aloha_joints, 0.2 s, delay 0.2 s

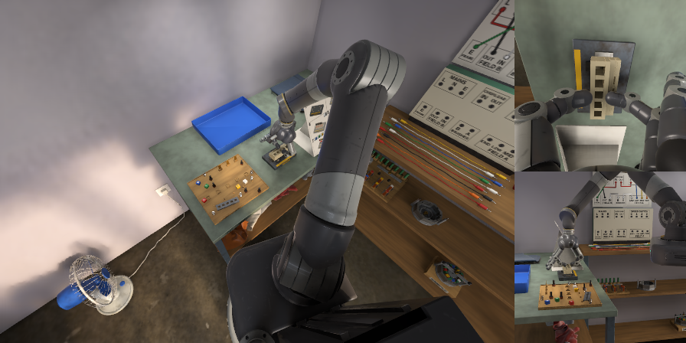R joints 40 44 28 101 -41 46 -31, 605 -179 63, 3 1 -100, 93 36 3, 18, tips 0 -24 158, 30 106 172, 0 18 161, -30 108 171. Torso joints 770. Camera 21 134 830, 54 -18 -82, -31 -95 0
[0.703, 0.768, 0.487, 1.763, -0.710, 0.810, -0.538, 0.12, 0.000, -0.024, 0.158, 0.030, 0.106, 0.172, 0.000, 0.018, 0.161, -0.030, 0.108, 0.171, 0.770]

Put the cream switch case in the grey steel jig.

[0.696, 0.777, 0.474, 1.765, -0.718, 0.791, -0.523, 0.02, 0.000, -0.016, 0.154, 0.030, 0.107, 0.171, 0.000, 0.005, 0.154, -0.030, 0.108, 0.170, 0.770]
